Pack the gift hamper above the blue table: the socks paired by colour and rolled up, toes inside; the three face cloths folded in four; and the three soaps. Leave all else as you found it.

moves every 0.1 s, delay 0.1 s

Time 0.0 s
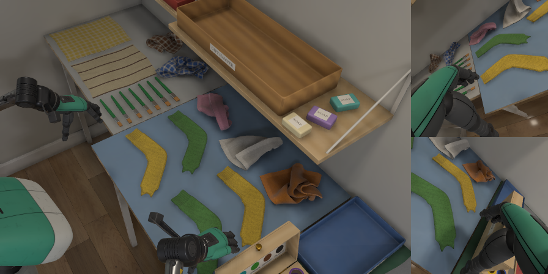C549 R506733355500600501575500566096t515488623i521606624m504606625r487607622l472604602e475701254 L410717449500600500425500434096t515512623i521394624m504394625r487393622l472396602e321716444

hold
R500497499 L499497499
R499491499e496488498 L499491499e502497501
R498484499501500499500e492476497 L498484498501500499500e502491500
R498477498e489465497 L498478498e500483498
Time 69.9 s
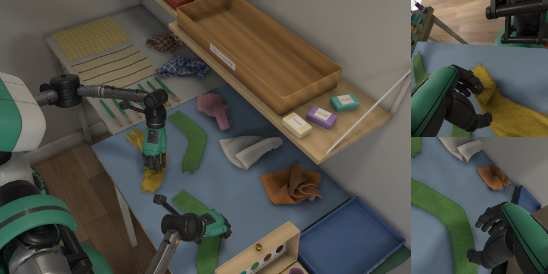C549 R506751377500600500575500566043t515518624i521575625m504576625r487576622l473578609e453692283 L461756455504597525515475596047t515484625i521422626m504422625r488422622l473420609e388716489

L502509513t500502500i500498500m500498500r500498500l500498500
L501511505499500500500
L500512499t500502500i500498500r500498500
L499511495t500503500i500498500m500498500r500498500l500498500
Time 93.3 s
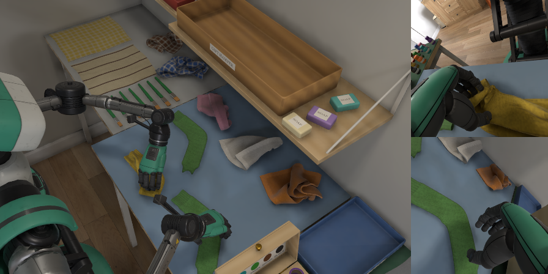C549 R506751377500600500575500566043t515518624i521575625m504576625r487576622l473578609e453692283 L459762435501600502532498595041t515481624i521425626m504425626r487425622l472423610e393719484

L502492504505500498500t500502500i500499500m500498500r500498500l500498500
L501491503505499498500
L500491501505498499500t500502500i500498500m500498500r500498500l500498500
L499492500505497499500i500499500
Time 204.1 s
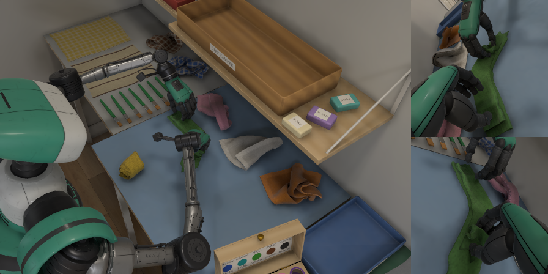C549 R493767465501600505522495597026t515528624i521568625m504568625r487565622l472567609e492735355 L479757505504600496433505574042t515482624i521425625m504425625r487424622l473422609e389715494

R499499497t500492500i500505500m500505500r500507500l500507500
R499500497i500502500m500502500r500503500l500503500
R500500497t500491500i500508500m500508500r500508500l500508500
R500500497t500498500i500502500m500502500r500502500l500502500
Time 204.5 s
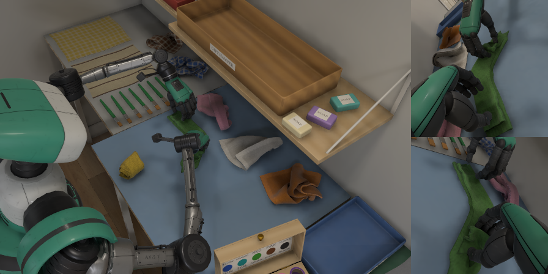C549 R492767464501600505522495597040t515519624i521574625m504574625r487574622l473577610e492735354 L479757505504600496433505574042t515482624i521425625m504425625r487424622l473422609e389715494

R499500497t500494500i500506500m500506500r500506500l500505500
R499500497t500496500i500502500m500502500r500502500l500502500
R499499497t500490500i500507500m500507500r500507500l500505500
R499500497t500491500l500505500
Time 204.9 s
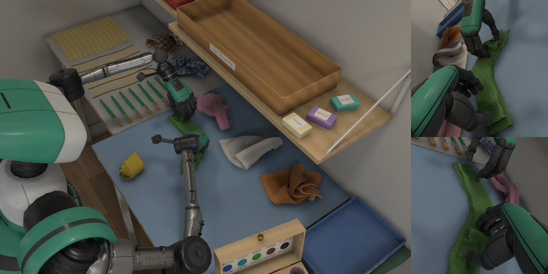C549 R492767463501600505522495597051t515514624i521579625m504580625r487580622l473582610e492736353 L479757505504600496433505574042t515482624i521425625m504425625r487424622l473422609e389715494

Rt500492500
hold
hold
Rt500499500
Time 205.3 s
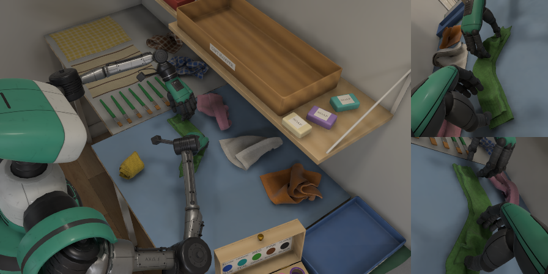C549 R492767462501600505522495597064t515506624i521584625m504584625r487585622l473587610e492736352 L479757505504600496433505574042t515482624i521425625m504425625r487424622l473422609e389715494

Rt500501500i500499500r500499500l500499500
Rt500507500i500497500m500498500r500494500l500494500
Rt500513500i500494500m500497500
Rt501515499i500493499m500496499r500495500l500496499
R500498500t500508500i500495500m500496500r500495500l500496499
R500495500i500496500m500495500r500494500l500494500
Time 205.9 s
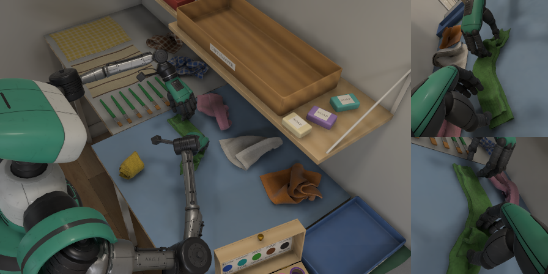C549 R492767462501600505522495597044t516520624i521577625m504580625r487578622l473579609e492736353 L479757505504600496433505574042t515482624i521425625m504425625r487424622l473422609e389715494

R500490500m500495500r500494500l500494500
R500485500t500495500i500503500m500501500r500504500l500504500
R500482500t500490500i500509500m500508500r500510500l500512500
R499484500
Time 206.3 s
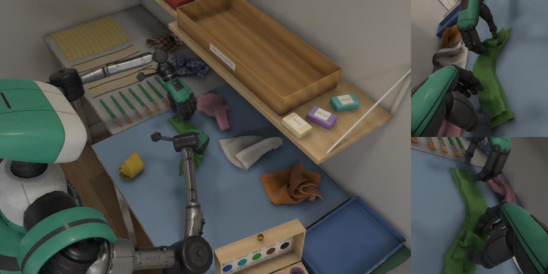C549 R492763462501600505522494597046t515517624i521577625m504578625r487576622l473579609e493735353 L479757505504600496433505574042t515482624i521425625m504425625r487424622l473422609e389715494

Rr500506499
Ri500502500m500501500
R500500499
hold
hold
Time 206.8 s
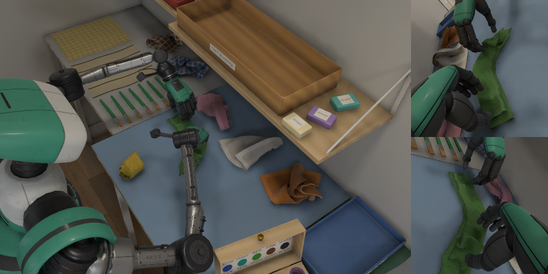C549 R492760462501600505522495597060t515509624i521584625m504584625r487584621l473587609e493733354 L479757505504600496433505574042t515482624i521425625m504425625r487424622l473422609e389715494

B495502500
B484506500
B472510501
B468511501
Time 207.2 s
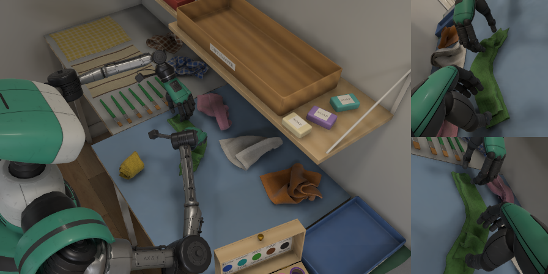C549 R487761461500600505522495597060t515509624i521584625m504584625r487584621l473587609e487733352 L474758504503600496433505574042t515482624i521425625m504425625r487424622l473422609e383715492

B476509501
hold
hold
hold
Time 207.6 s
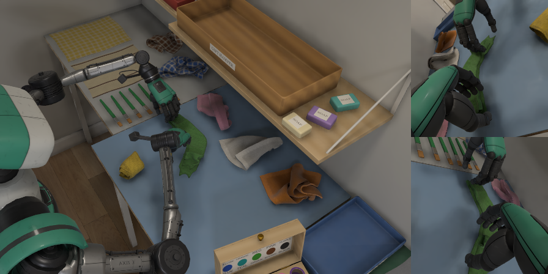C549 R479760459501600506522494597060t515509624i521584625m504584625r487584621l473587609e481733351 L466757502504600496433506574042t515482624i521425625m504425625r487424622l473422609e375715491

hold
hold
hold
hold
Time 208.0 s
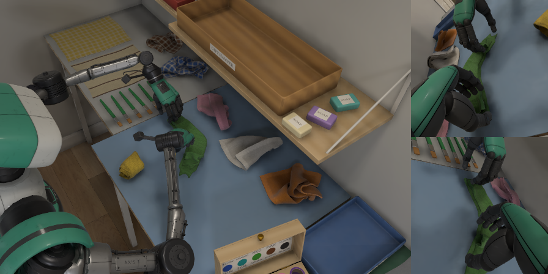C549 R479759459501600506522494597060t515509624i521584625m504584625r487584621l473587609e481733351 L467757502504600496433506574042t515482624i521425625m504425625r487424622l473422609e376715491

R501501501
hold
hold
hold
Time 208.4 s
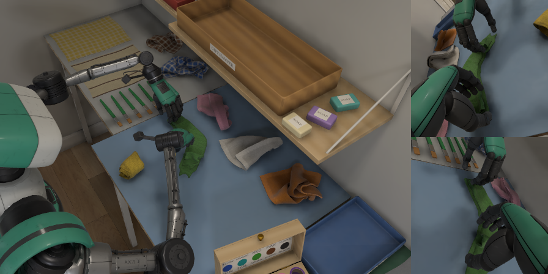C549 R480760459501600505522495597060t515509624i521584625m504584625r487584621l473587609e481733351 L467758502504600496433505574042t515482624i521425625m504425625r487424622l473422609e376715491

R501499498
R505498494500502500500
R510496486500504501500e506497487
R516493477500506502500e509494478
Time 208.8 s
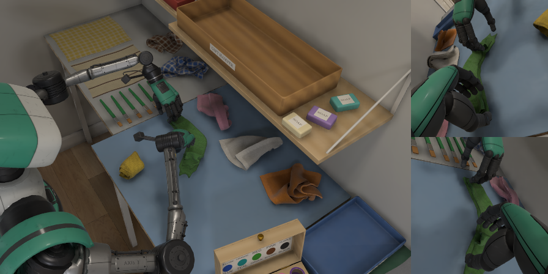C549 R482759457500600505525495597060t515509624i521584625m504584625r487584621l473587609e482733348 L467758502504600496433506574042t515482624i521425625m504425625r487424622l473422609e376715491

R520490469500508502500e511491470
R523487461500510502500e511489463
R523485455500512502500e510486457
R522484449500513501500e508483453
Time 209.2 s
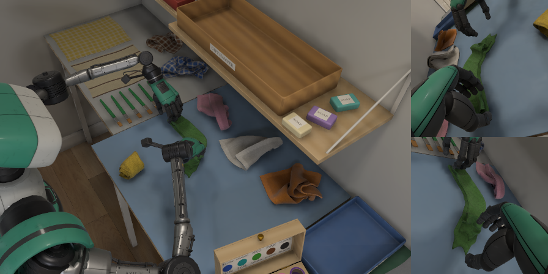C549 R491754441499600506538495592060t515509624i521584625m504584625r487584621l473587609e487728333 L467757502504600496433506574042t515482624i521425625m504425625r487424622l473422609e376715491

R519483445499513501500e505479450
R515482442498514501500e501477448
R510481442498514501500e497474449
R504484444498514501500e493474451
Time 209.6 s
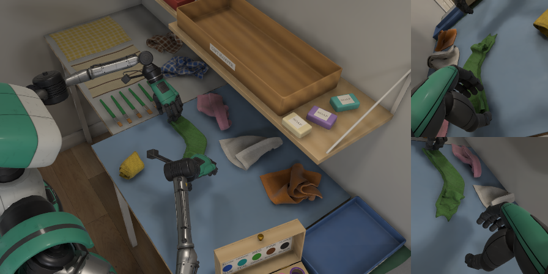C549 R498746417499600505556496583060t515509624i521584625m504584625r487584621l473587609e487719311 L467757502504600496433506574042t515482624i521425625m504425625r487424622l473422609e376715491

R500486447498513501500e489474454
R497487452497512500500e487474459
R494490457497510500500
R493492464497509500500
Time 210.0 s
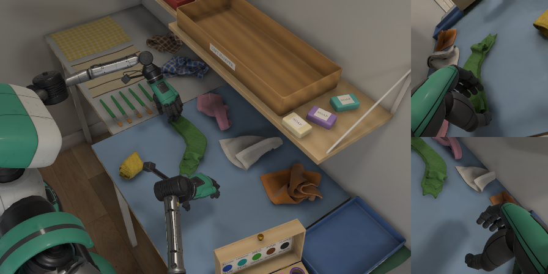C549 R497741397500600503569498572060t515509624i521584625m504584625r487585621l473587609e482708293 L467757502504600496433506574042t515482624i521425625m504425625r487424622l473422609e376715491

R493495472497507501500
R495496480498505500500
R497498488499503500500
R499499495
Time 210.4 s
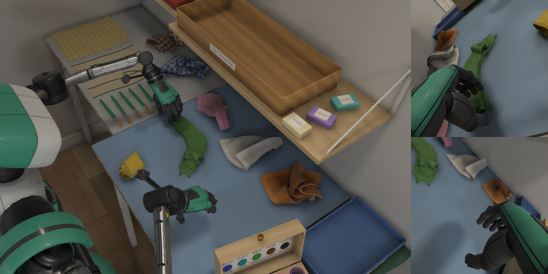C549 R495739388500600501575499566060t515509624i521584625m504584625r487585621l473587609e478704287 L467757502504600496433506574042t515482624i521425625m504425625r487424622l473422609e376715491

hold
hold
B502499500
B508495499
B517489499
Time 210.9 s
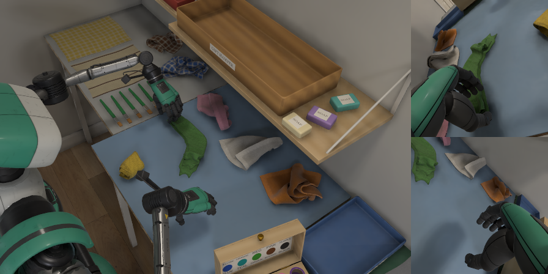C549 R495739388500600500575499566060t515509624i521584625m504584625r487585621l473587609e479703286 L467757502504600496433506574042t515482624i521425625m504425625r487424622l473422609e377715491

B525483499
B529481499
B527482498
B521487498
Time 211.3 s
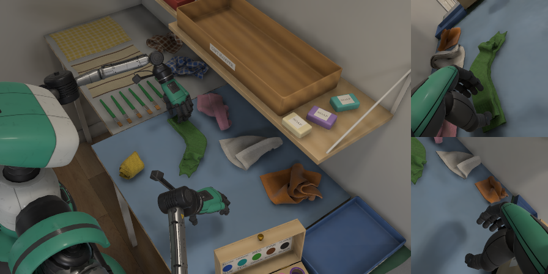C549 R506739387500600500575500566060t515509624i521584625m504584625r487585621l473587609e488703286 L479758502504600496433505574042t515482624i521425625m504425625r487424622l473422609e388715491

B511493499
hold
hold
hold
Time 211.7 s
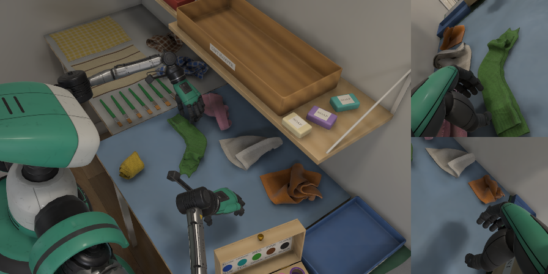C549 R513739387500600500575500566060t515509624i521584625m504584625r487585621l473587609e495703286 L486757502503600496433505574042t515482624i521425625m504425625r487424622l473422609e395715491

hold
hold
hold
hold
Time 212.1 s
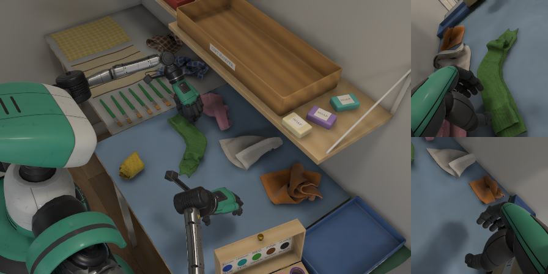C549 R513739387500600500575500566060t515509624i521584625m504584625r487585621l473587609e495703286 L486758502504600496433505574042t515482624i521425625m504425625r487424622l473422609e395715491

L499498499i500499500
L501496494501503500500
L503492488501506501500t500502500i500498500m500499500r500499500l500499500
L505487480502510501500
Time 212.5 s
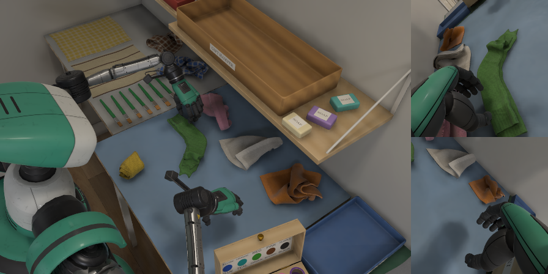C549 R513739387500600500575500566060t515509624i521584625m504584625r487585621l473587609e495703286 L486756500503600497436505576042t515482624i521424625m504425625r487424622l473422609e396715491

L505483476502513501500t500502500i500498500m500498500r500498500l500498500
L504486473502515502500
L503490472502515502500
L503495472502515501500
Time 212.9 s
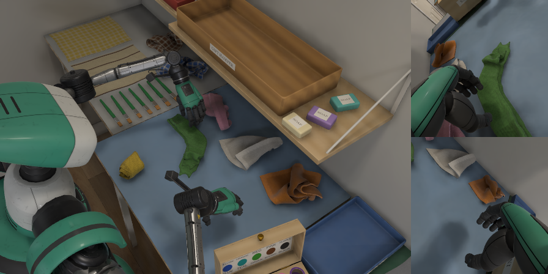C549 R513739387500600500575500566060t515509624i521584625m504584625r487585621l473587609e495703286 L488751490501600499451501587046t515484624i521422625m504423625r487422622l473420609e401713490

L502498473502515501500t500501500m500499500r500499500
L501500473501515500500
L500500473501515500500
L499502473501515500500
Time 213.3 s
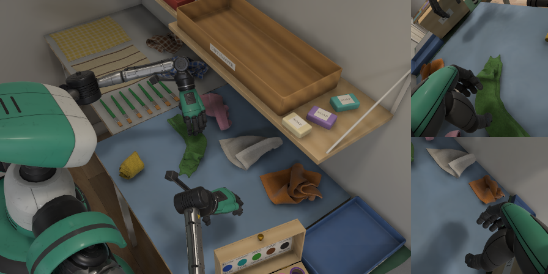C549 R513739387500600500575500566060t515509624i521584625m504584625r487585621l473587609e495703286 L489750479501600502472499596047t515484624i521422625m504422625r487421622l473420609e405713488

L499502473502515501500l500499500e509499496
L498504472502515501500e509499496
L497504473501515500500
L496506473501515500500
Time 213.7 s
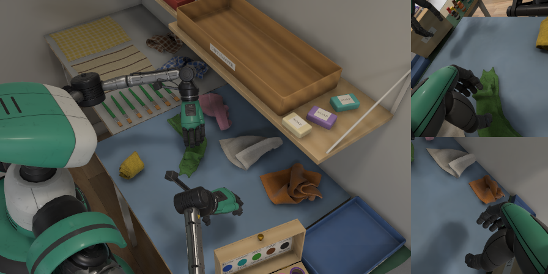C549 R513739387500600500575500566060t515509624i521584625m504584625r487585621l473587609e495704286 L488751467501600505493496600048t515484624i521422625m504422625r487421622l473419609e409714486

L496509473501515500500t500501500i500499500r500499500
L495511473501514500500
L495512473501514501500
L495511478501512501500
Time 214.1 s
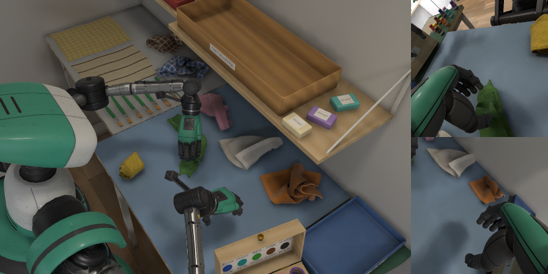C549 R513739387500600500575500566060t515509624i521584625m504584625r487585621l473587609e495704286 L487755456502600506515494599049t515485624i521421625m504422625r487421622l473419609e412716483

L496508484501509500500
L497504493
hold
L500500500
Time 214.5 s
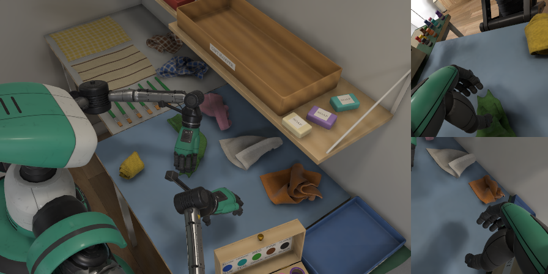C549 R513739387500600500575500566060t515509624i521584625m504584625r487585621l473587609e495704286 L485758451502600507525493596049t515485624i521421625m504422625r487421622l473419609e413717482

hold
hold
hold
L501503498t500502500i500498500m500498500r500498500l500498500
L503508496501501500500i500497500m500497500l500497500
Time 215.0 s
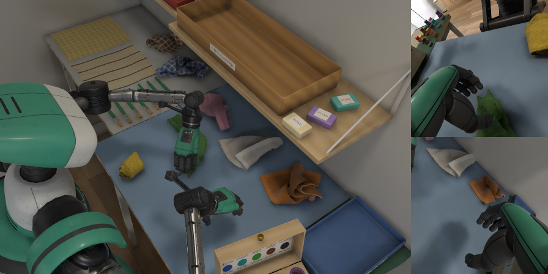C549 R513739387500600500575500566060t515509624i521584625m504584625r487585621l473587609e495704286 L486759450502600507525493597050t515486624i521421625m504421625r487420622l473419609e414718482

L503512496t500504500i500496500m500495500r500496500l500497500
L503513497l500497500
L502512498
L501510499499500500500
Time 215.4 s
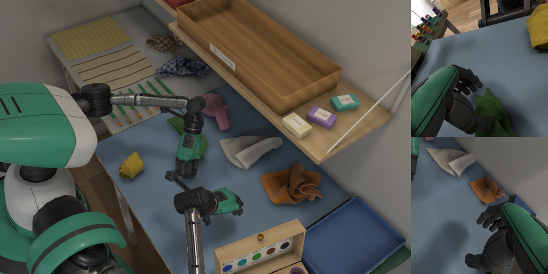C549 R513739387500600500575500566060t515509624i521584625m504584625r487585621l473587609e495704286 L487764449502600508526492596057t515489624i521417625m504417625r487416622l472414609e415720480

L500506500
L500503500
L500501500
hold
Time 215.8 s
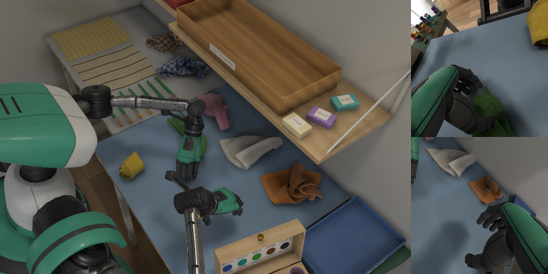C549 R513739387500600500575500566060t515509624i521584625m504584625r487585621l473587609e495704286 L487766449502600507526493596058t515489624i521417625m504416625r487416622l472414609e415720480

hold
L500501501t500499500i500501500m500502500r500501500l500502500
L500501502t500496500i500503500m500503500r500503500l500503500
L500501503t501496500i500502500m500501500r500506500l500506500
L500501503t501491500i500504500m500502500r500506500
L500501503501499500500t501487499i500507500m500504500l500504500
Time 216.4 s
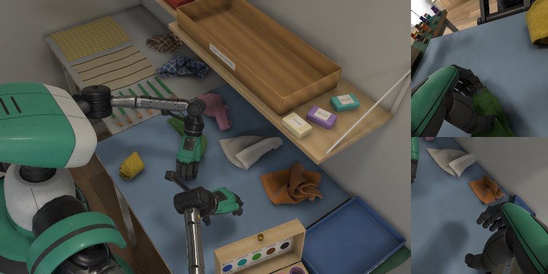C549 R513739387500600500575500566060t515509624i521584625m504584625r487585621l473587609e495704286 L487766450502600507526493596053t515487624i521419625m504418625r487419622l472418609e415720480

L501501503t501488499i500507500r500503500
L501501503t501487497i500508499m500507499r500504500l500504500
L501501502501500500500t500492498i500506499m500506499r500506500l500505500
L500501502t500491498i500507499m500507499r500506500l500506500
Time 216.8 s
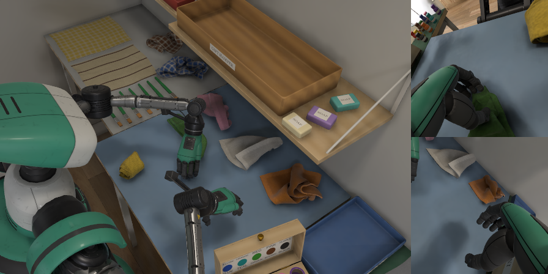C549 R513739387500600500575500566060t515509624i521584625m504584625r487585621l473587609e495704286 L487767451502600507525492596029t516470622i521429625m504424624r487426622l472424609e415720480

L500500502t500497500i500504500m500504500l500505500
L500500503501500500500t500495499i500505499m500504500r500504500l500504500
L501499503t500498500i500503500m500503500r500504500l500504500
L501500502501500499500t500495499i500504500m500504500r500504500l500503500
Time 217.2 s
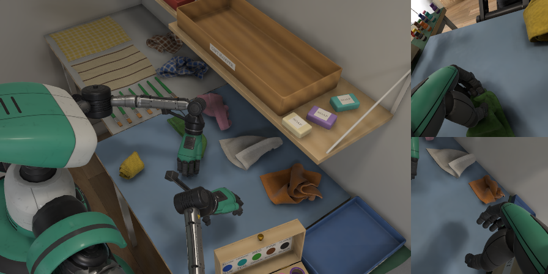C549 R513739387500600500575500566060t515509624i521584625m504584625r487585621l473587609e495704286 L487767452502600509525491596019t516465621i521434624m504429624r487431622l472429609e415720480

L501500502t500499500i500502500l500503500e500496501
L500500502501500500500t500496499i500504499m500504500r500503500l500503500
L500500502501500500500t499508503i500500501m500502501r500501500l500502500
L500500502501500500500m500503501
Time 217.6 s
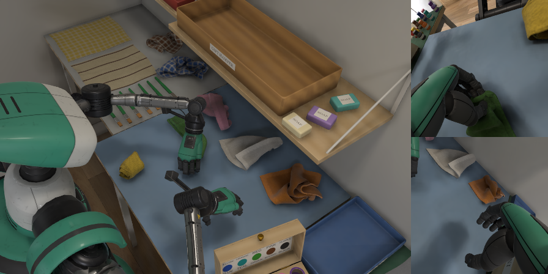C549 R513739387500600500575500566060t515509624i521584625m504584625r487585621l473587609e495703286 L488767453502599510525490596010t516461621i521439623m504434624r487436622l472434609e415719480

L501500502502500499500t499506502i500497501m500499501r500502500l500502500
L501500502t500495499i500501500m500501500r500504500l500503500
L500501502502500500500t501491498i500503499m500502499l500503500
L500501503501500500500t501487497i500506499m500503499
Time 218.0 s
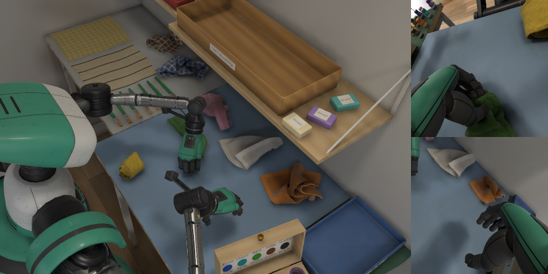C549 R513739387500600500575500566060t515509624i521584625m504584625r487585621l473587609e495703286 L488767454503599512525488596016t515467623i521437625m504435625r487438622l472436609e415719481

L501501503t501489497i500506499m500503499
Li500505499m500503500r500501500l500502500
Lt501493498i500505499m500503500r500502500
Li500506498r500503500l500502500
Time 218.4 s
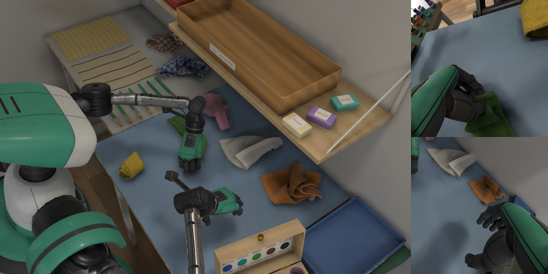C549 R513739387500600500575500566060t515509624i521584625m504584625r487585621l473587609e495703286 L488767455503599513525487596002t516457621i521441624m504439624r487441622l472439609e415718481

Lt501492497m500502499l500502500
Li499507498m500502499r500502500l500502500
hold
Lm500502500
hold
Lt501491497r500501500l500501500
Li500507498
Lm500502500
Li500508498r500501500
Lt501490496l500501500
L500499500499500500500m500502499r500501500
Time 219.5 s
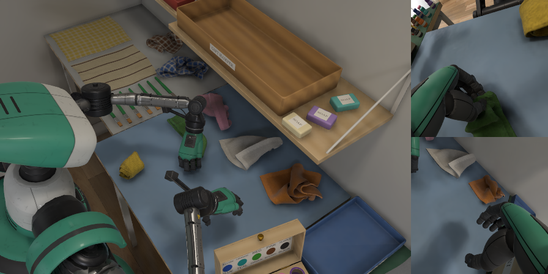C549 R513739387500600500575500566060t515509624i521584625m504584625r487585621l473587609e495703286 L488767455503599513525487596000t516457622i521442625m504442624r487445622l472442609e415718481

L500496499498500500500i499508497
L499493497497501501500l501501500
L498492495496501501500
L498494492496500501500
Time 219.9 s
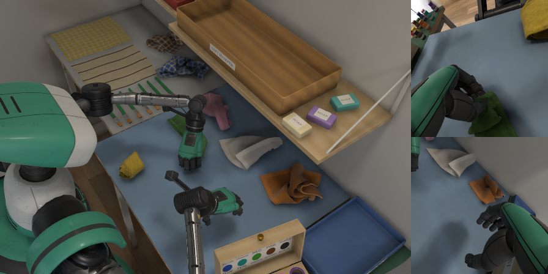C549 R513739387500600500575500566060t515509624i521584625m504584625r487585621l473587609e495703286 L488765454502600509526490596000t516457622i520442625m504443624r487445622l472444609e415718480

L497496489496500501500
L497498484497500501500
L496499482497500501500
L496499480497500501500
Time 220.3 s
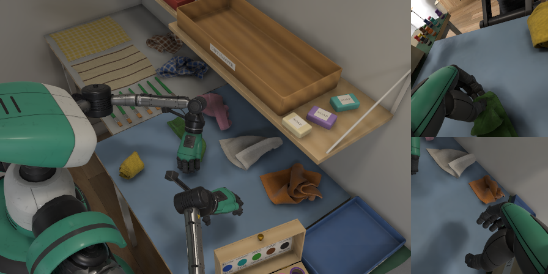C549 R513739387500600500575500566060t515509624i521584625m504584625r487585621l473587609e495703286 L487764447501600504526496597000t516457622i520441625m504443624r487445622l473444609e415720480

L496498480497500501500
L496498480496500501500
L496497481495500501500
L496496482494500502500
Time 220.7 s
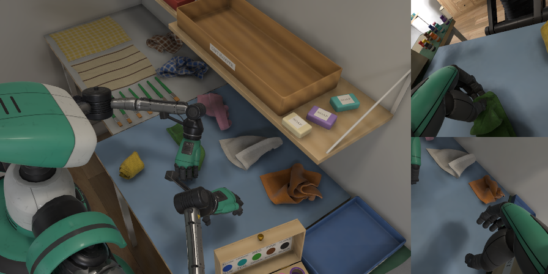C549 R513739387500600500575500566060t515509624i521584625m504584625r487585621l473587609e495703286 L485763439500600498526502597000t516457622i520441625m504443624r487445622l473444609e415722479

L497495484494500502500
L497496487495500501500
L498497490496500501500
Le500499501
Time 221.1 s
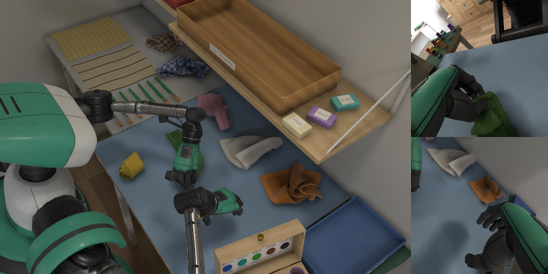C549 R513739387500600500575500566060t515509624i521584625m504584625r487585621l473587609e495703286 L484761433498600491526509596000t516457622i520441625m504443624r487445622l473444609e415724478

hold
hold
hold
hold
L500497501497499501500
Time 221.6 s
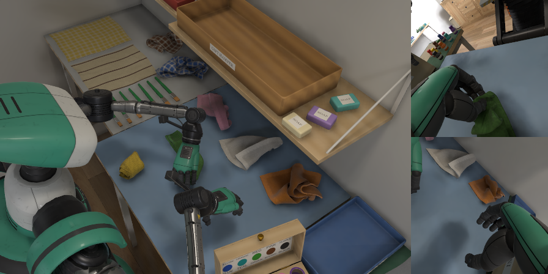C549 R513739387500600500575500566060t515509624i521584625m504584625r487585621l473587609e495704286 L484761432497599490526510596000t516457622i520441625m504443624r487445622l473444609e416723478

L500495503494499501500
L501493506491498502500
L502493508489498503500
L503494510487498503500
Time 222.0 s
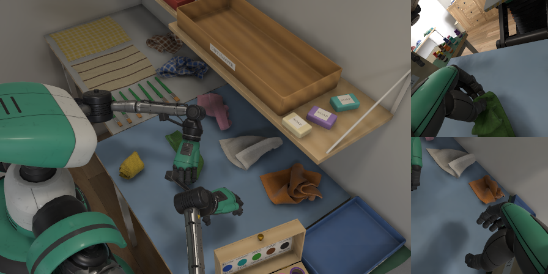C549 R513739387500600500575500566060t515509624i521584625m504584625r487585621l473587609e495704286 L484759434495598481523520595000t516457622i520441625m504443624r487445622l473444609e415724478

L502497510487498503500
L502500511487498503500
L503502513488498503500
L503502514488498503500
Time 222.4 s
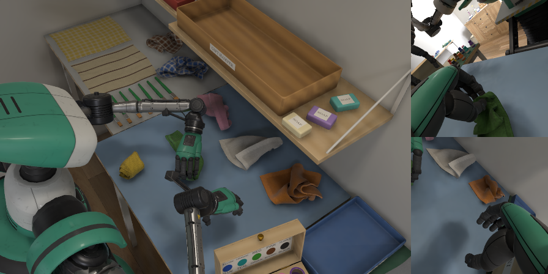C549 R513739387500600500575500566060t515509624i521584625m504584625r487585621l473587609e495704286 L485758438492592462520539590000t516457622i520441625m504443624r487446622l473444609e416726476

L503503513488498503500
L503504512488499503500
L503505512489499502500
L502507511490499502500
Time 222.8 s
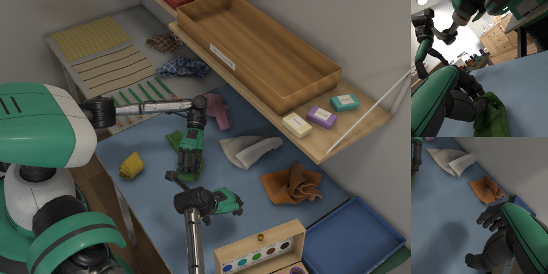C549 R513739387500600500575500566060t515509624i521584625m504584625r487585621l473587609e495704286 L486759442490585447516553583000t516457622i520441625m504443624r487446622l473444609e418728474

L502508510492499502500
L502508507494499501500
L501506505495499501500
hold
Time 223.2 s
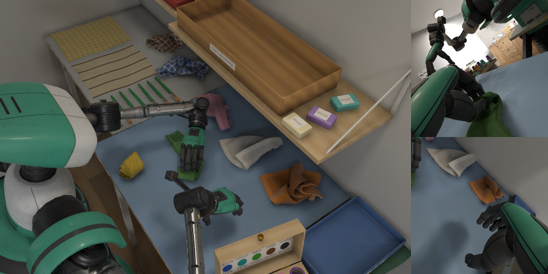C549 R513739387500600500575500566060t515509624i521584625m504584625r487585621l473587609e495704286 L487762446489576436513565575000t515457622i520441625m504443624r487445622l473444609e423728469

L500501501
hold
hold
L500499500506500499500
